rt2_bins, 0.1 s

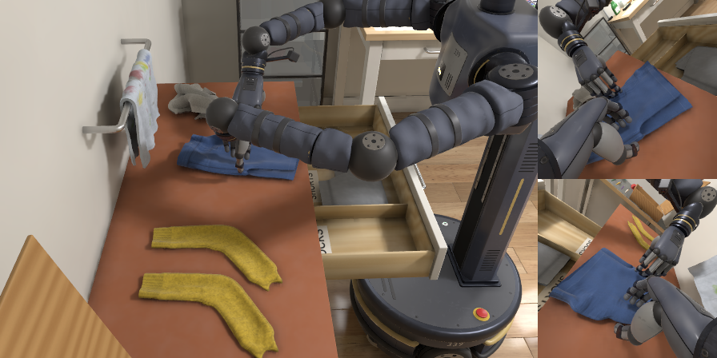R 593 -27 794, -1 0 -100, 19 98 -1, 46, tips 15 16 124, 21 77 125, 4 77 125, -12 78 121, -28 80 109. L 622 126 794, 0 0 -100, 15 99 0, 36, tips 15 -21 124, 21 -72 125, 4 -72 125, -13 -73 122, -28 -75 109. Base. Camera 573 1121 1550, -1 -77 -63, -100 1 0

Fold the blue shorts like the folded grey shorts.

0 128 129 126 128 128 128 132 128 128 128 128 128 128 128 128 128 128 128 128 128 128 128 129 128 125 128 128 128 159 128 128 128 128 128 128 128 128 128 128 128 128 128 128 128 128 128 128
